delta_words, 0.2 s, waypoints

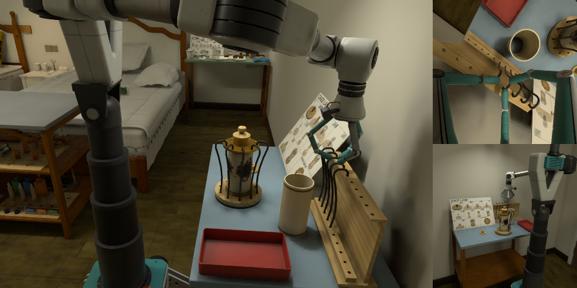R 325 392 723, 1 100 2, -7 -2 100, 22, tips 0 -17 168, 14 8 167, -16 9 168. Base. Camera 601, 1 42 91, 100 -2 0

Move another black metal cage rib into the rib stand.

R left 31 up 15 away 27 ccw 26 open 1t500499500i500500500m500500500 B500500500
